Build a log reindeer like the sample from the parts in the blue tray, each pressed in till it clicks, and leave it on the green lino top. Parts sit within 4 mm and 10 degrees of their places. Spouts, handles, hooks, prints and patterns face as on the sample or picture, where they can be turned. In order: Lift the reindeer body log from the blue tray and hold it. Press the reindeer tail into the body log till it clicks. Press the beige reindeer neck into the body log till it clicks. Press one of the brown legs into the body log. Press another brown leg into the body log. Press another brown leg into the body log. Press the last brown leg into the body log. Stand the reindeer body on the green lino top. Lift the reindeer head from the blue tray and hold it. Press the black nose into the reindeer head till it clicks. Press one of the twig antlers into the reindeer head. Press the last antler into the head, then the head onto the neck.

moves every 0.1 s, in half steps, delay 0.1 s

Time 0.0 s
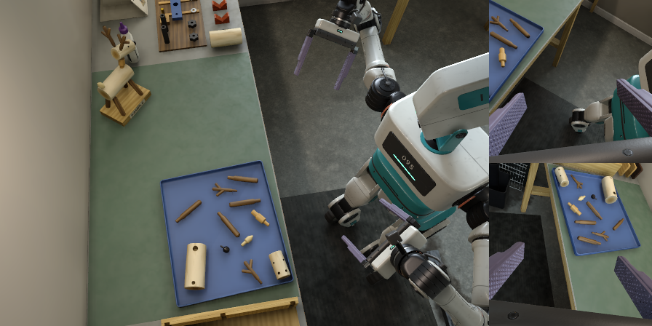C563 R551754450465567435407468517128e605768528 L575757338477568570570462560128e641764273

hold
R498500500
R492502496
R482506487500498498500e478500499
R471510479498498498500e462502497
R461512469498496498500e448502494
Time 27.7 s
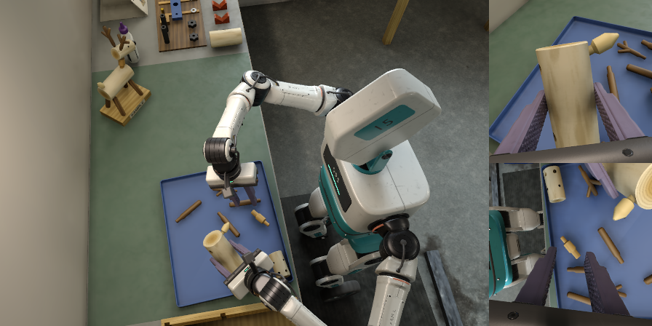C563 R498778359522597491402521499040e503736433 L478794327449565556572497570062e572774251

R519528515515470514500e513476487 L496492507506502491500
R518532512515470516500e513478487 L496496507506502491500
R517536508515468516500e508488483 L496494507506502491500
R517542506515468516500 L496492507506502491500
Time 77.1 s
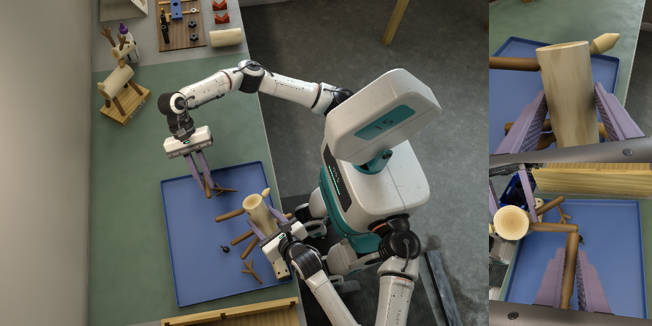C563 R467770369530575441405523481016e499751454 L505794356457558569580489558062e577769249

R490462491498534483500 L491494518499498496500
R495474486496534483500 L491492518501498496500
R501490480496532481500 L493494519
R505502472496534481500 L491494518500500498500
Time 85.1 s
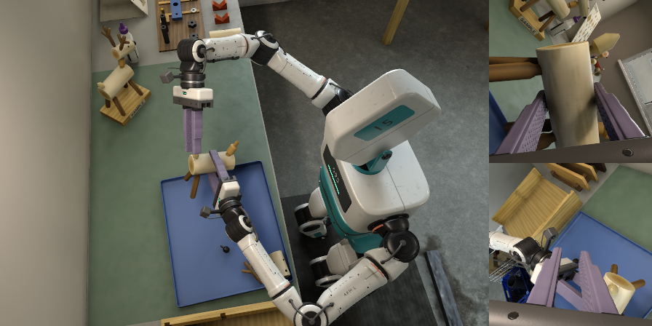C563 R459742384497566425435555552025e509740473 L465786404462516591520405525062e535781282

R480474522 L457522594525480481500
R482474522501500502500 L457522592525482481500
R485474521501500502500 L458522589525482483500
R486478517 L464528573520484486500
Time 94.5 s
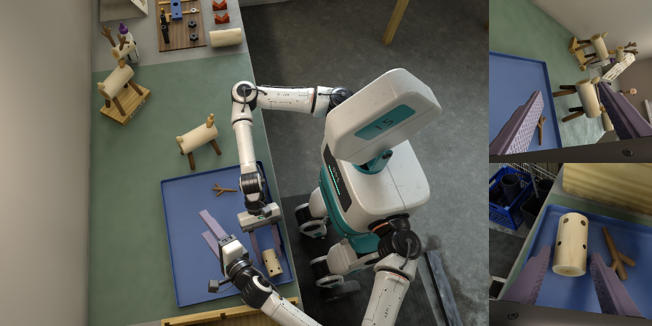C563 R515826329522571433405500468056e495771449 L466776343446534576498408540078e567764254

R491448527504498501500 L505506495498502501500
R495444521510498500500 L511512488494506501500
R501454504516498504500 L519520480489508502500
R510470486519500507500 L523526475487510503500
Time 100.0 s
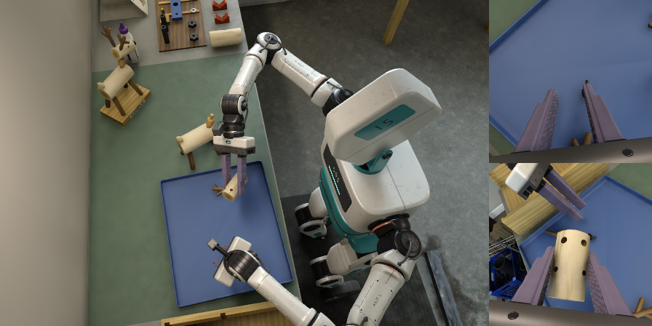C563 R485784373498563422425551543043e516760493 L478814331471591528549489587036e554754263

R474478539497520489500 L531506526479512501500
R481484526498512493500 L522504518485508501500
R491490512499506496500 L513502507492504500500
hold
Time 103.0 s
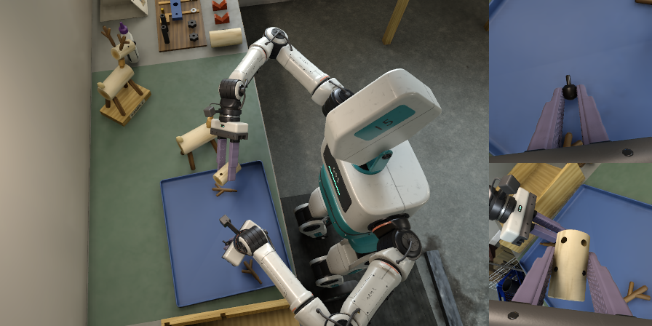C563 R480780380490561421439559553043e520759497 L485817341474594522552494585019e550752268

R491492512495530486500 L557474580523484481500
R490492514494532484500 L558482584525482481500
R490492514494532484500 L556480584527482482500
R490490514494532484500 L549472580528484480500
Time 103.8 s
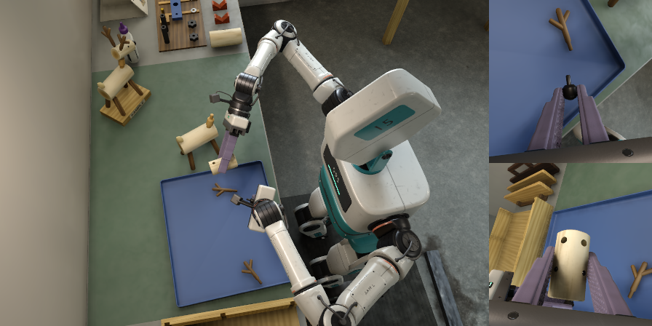C563 R476777386468559426482573566043e527757502 L503803372489586550523454586019e546750272

R490492514494532482500 L499420553527482482500e495484513
R490492514494534482500 L493410548527482482500
R492494517496534485500 L487404546527484482500
R492492517495532486500 L482404541525484481500
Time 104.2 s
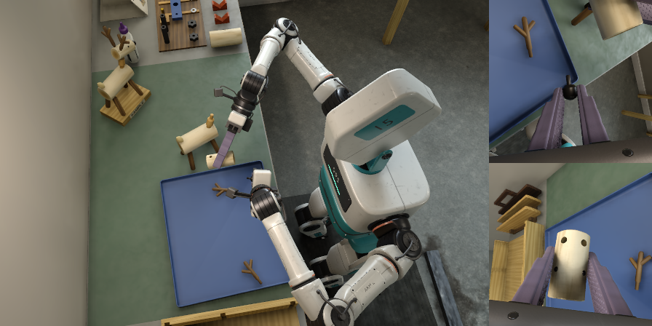C563 R474775389457560433508577564043e528755502 L503785384492576565504435576019e545746275

R492492515493530486500 L480410538523484483500
R493494511495524488500e501484496 L480428532520486486500
R496496507498516491500 L480450524514490491500
R497498505499508496500 L472478514507494496500
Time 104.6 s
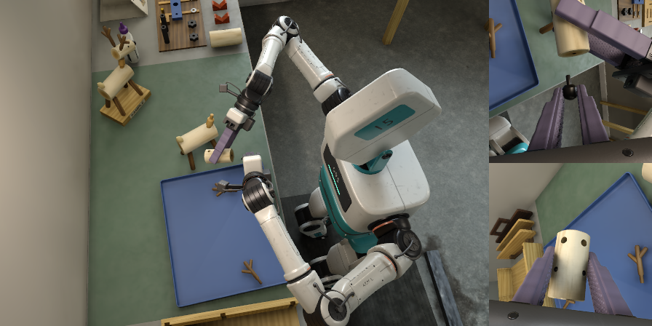C563 R473774392450562440527577558043e528753502 L499767392494566575488425565019e542744280

R500500502499504498500 L469498509
L478506505502500500500
hold
hold
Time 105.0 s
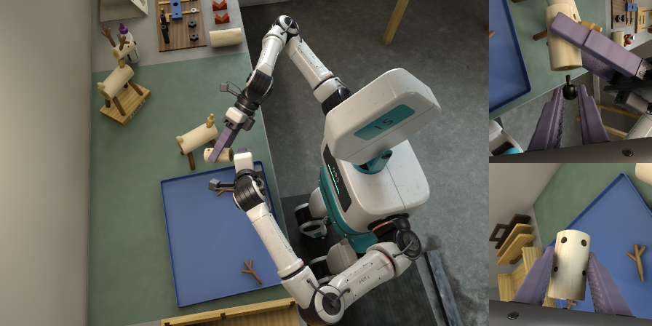C563 R472774392450563441530577556043e528752501 L494766393493564577486423563019e540745282

hold
L494502501
L489504502500502500500
L489504502
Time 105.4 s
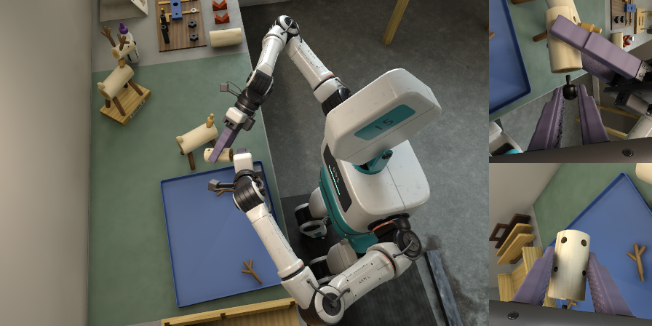C563 R472774392450563441530577556043e528752501 L493767393493564577487423563019e539745283

L494502501
L496502499
L498502500
L496502501
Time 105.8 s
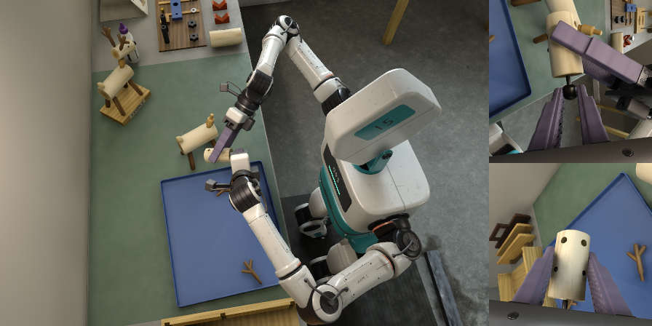C563 R472774392450563441530577556043e528752501 L492767393494564577487423563019e539745283

L493502502
hold
hold
hold
L492502500
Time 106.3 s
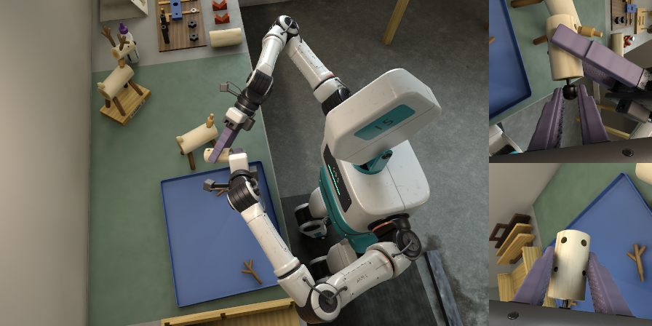C563 R472774392450563441530577556043e528752501 L491767394494564577487423563019e538746284

R502498499 L485504501
R506498499500498500500 L485504501500498500500
R509498498 L488504499500496502500
R514496495 L484504498
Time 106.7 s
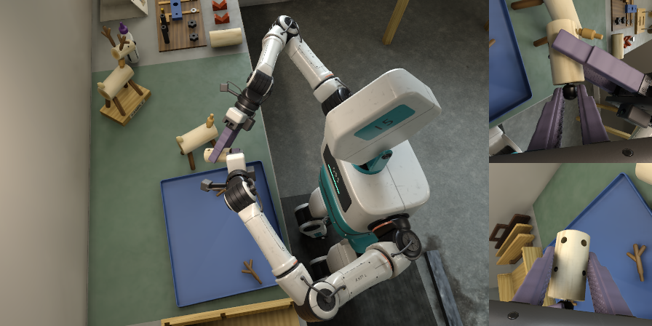C563 R472774392450563441530577557043e528752501 L489768394494564577487423563019e537746285

R516496494499496498500 L481504495501494504500
R516494494
hold
hold
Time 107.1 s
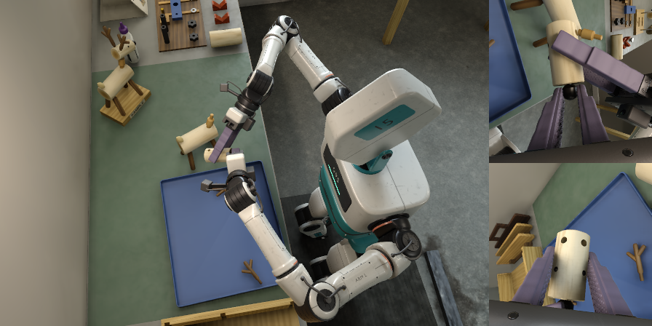C563 R473774392450563441530577557043e528752501 L489768394494563577487423562019e537746285

hold
R511496497 L486504499500496502500
R505498497500498500500 L492502498500498502500
R500498500500500500500 L498500500500500502500
R498500501 L504500501500500500500
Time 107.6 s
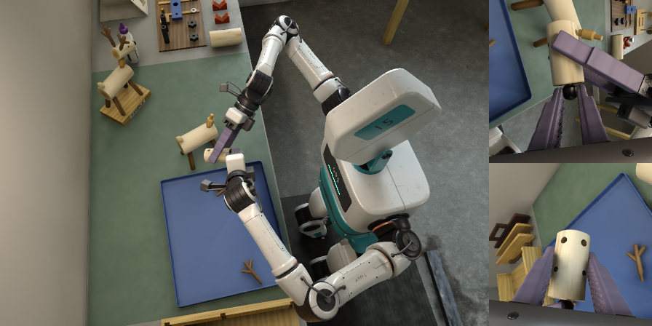C563 R472774392450563441530577557043e527752501 L489768394494564577487423562019e537746285

hold
hold
hold
L502498499500502500510
R500498500 L500500500500502500509
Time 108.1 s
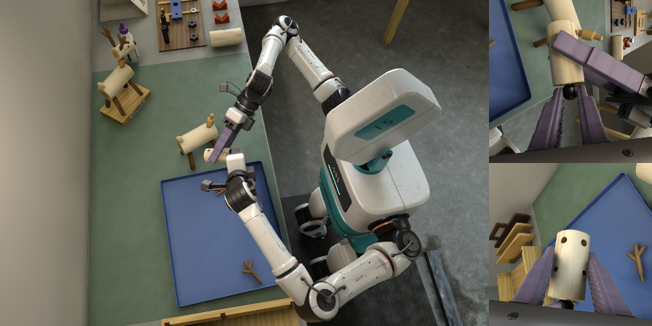C563 R472774392450563441530577557043e528752501 L489768394493564577487423562019e537746285

hold
hold
hold
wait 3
L503482478
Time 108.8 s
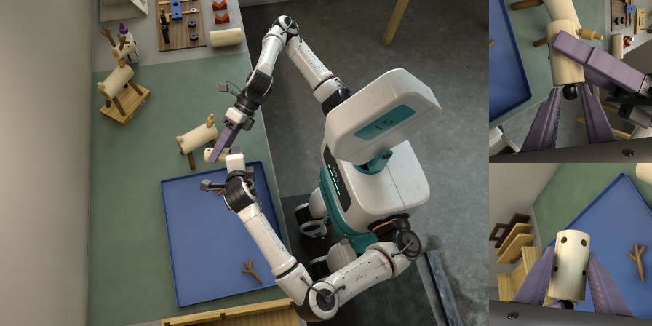C563 R472774392450563441530577557043e528752501 L489768394494564577487423563028e537746285

R500500498500498502500 L505468456
R509498490498490508500 L501476435493508504500
R515496481497482512500 L498498423486516507500
R520496478496476516500 L498520423482522508500
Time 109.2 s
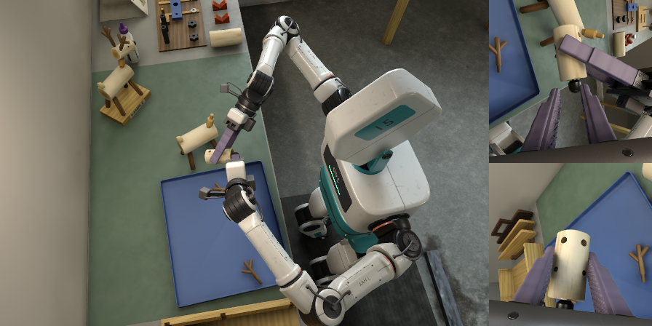C563 R474773391451561438524578557043e528753502 L489764383495566575491425566028e540746282

R523498473495472519500 L496534425479526509500
R524496471495470521500 L495540429477526511500
R523496473495470519500 L495540429477526511500
R525496473495470519500 L497542429477526511500
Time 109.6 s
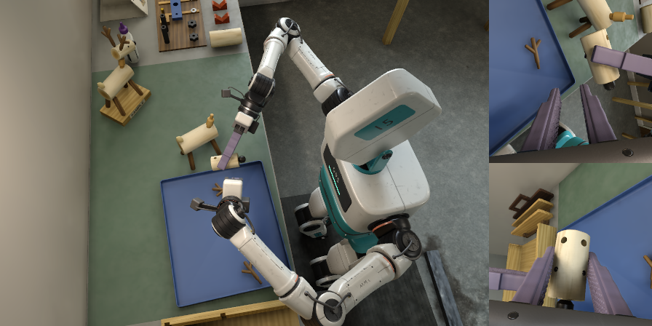C563 R479773384458551425497582557043e530757504 L488772365504578562513438577028e540747280

R526496471495472519500 L499542430477526511500
R526496471495472519500 L502544433477526509500
R527496474495470519500 L506546434477526509500
R527498474495470519500 L509550436477526511500e512500486
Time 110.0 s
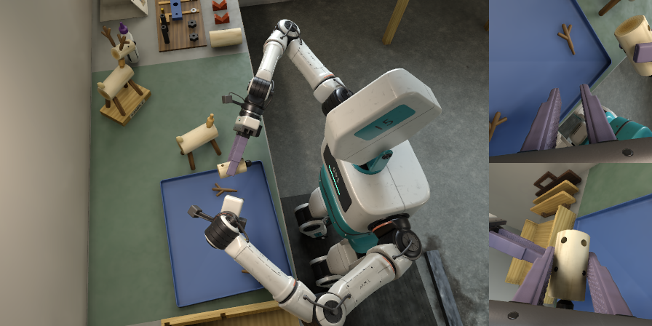C563 R485772378469543415473582551043e530760505 L489781350509588547533453582028e541748278

R527496474495470521500e495502495 L513550439477526511500
R527496474497470522500e491506496 L517552440477526511500
R527496474497470522500e485510492 L520554441477526511500
R527500474495470519500 L526556443477526509500
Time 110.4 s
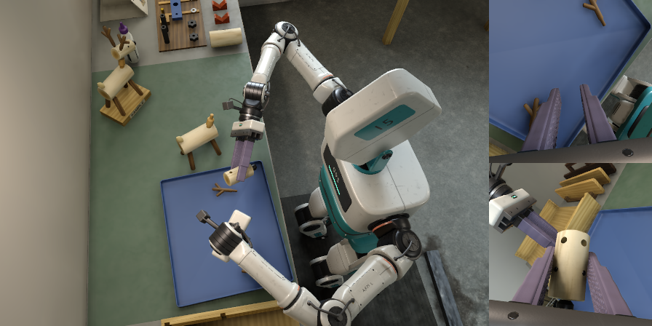C563 R490771373480537409453577542043e528761504 L491791338509594532550468581028e543749275

R527498474495470519500 L528558445479526509500
R529498474495470519500 L529560447479526511500
R528498476497472522500 L529558447479526511500
R526498478495474519500 L528554451479524509500
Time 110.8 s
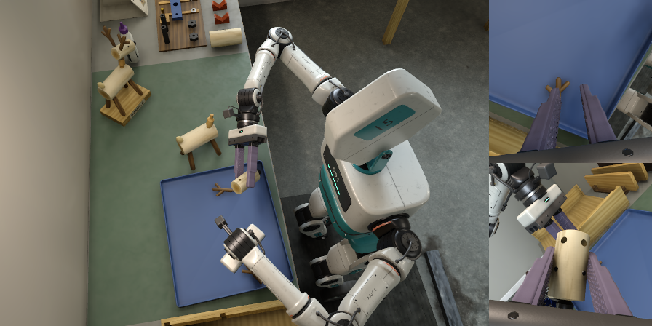C563 R496771367496532405434570526043e524764501 L498804326505599515567486573028e548752269

R523500481496474517500 L525550457482522508500
R518500484497480514500 L519538465484516506500
R513500489498486510500 L514526475489512503500
R507500496 L509514488
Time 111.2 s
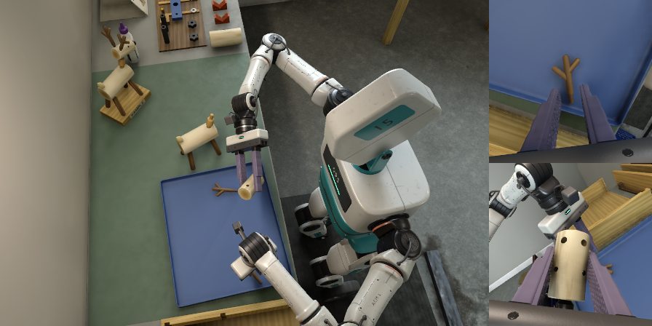C563 R500771363508530405423562513043e519767497 L502814318500600501578499563028e554755263

R502500499500498502500
L500500500500500500500
hold
L500504500
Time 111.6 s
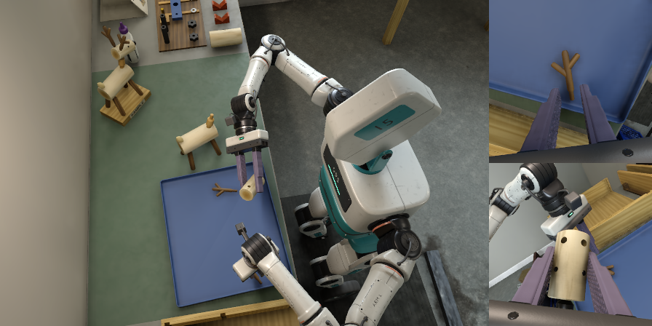C563 R501771363510530405421561511043e518768496 L503815317500600500579500561028e555756262

L500524500
L500544500
L498550500
L498546501
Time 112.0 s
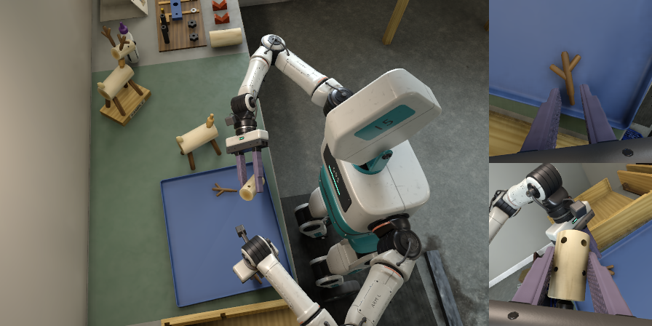C563 R501771363510530405421561511043e518768496 L503821317500600500579500562028e554758262

L500540502
L502534500
L500522500e500502500
L500510500
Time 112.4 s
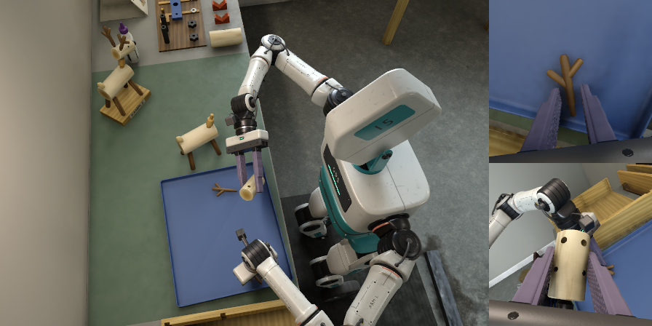C563 R501771363510530405421561511043e518768496 L503830317500600500579500562028e554762262

hold
L500500500
L500500500500500500472
hold
L500500500
hold
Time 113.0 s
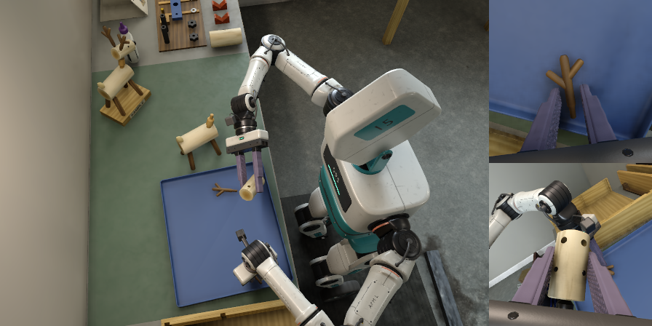C563 R501771363510530405421561511043e518768496 L503830317500600500579500561026e554762262

hold
hold
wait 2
L500472500
L498442500
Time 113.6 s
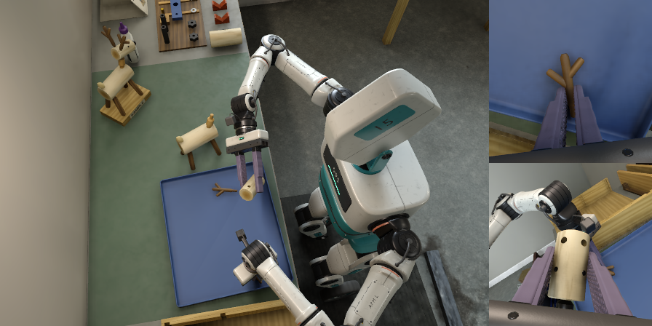C563 R501771363510530405421561511043e518768496 L503830317500600500579500561011e554762262

R502502499501498502500 L487420503506498499500
R505504495501494504500 L474410506515496497500
R507506489499492504500 L459408509525494498500
R507508487497490505500 L446410512533494498500
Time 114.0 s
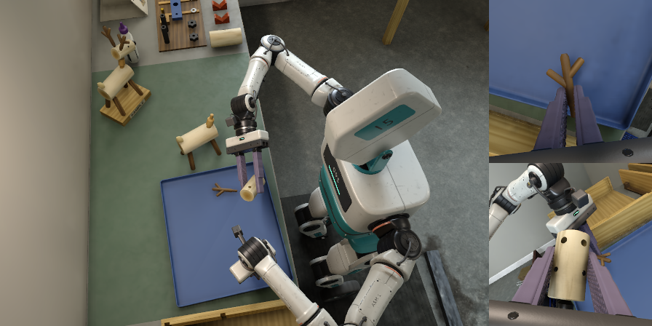C563 R502772362512530405420559509043e517769495 L499812318501600508578494563011e554756263

R510508486498488508500 L441412513535492498500
R510508486498488508500 L443414515535492498500
R510508486498490508500 L450418521535492498500
R509510488498490508500 L460424529535492498500
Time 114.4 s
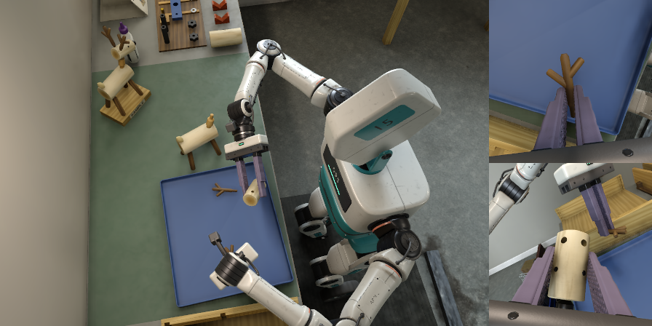C563 R504773359518529406417555501043e514771492 L487793321502594534574475563011e549754268

R509510488498488508500 L472432539535490498500e488492514
R510510486498488508500 L482440547536490496500
R510508486498490508500 L493446554538492497500
R509508488498490508500 L505452563537492499500
